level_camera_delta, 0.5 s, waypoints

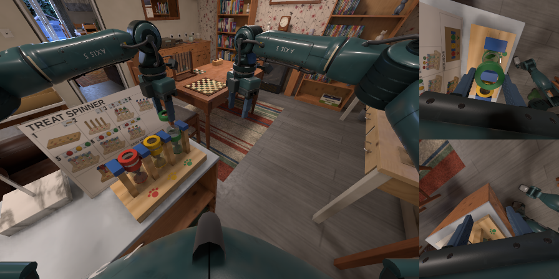R 103 263 452, 0 100 0, 51 0 -86, 66. L -146 251 400, 2 100 0, 77 -2 -64, 52. Base. Camera 1345, 0 67 74, 100 0 0

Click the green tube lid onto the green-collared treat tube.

R500500500 L506518498514499502490
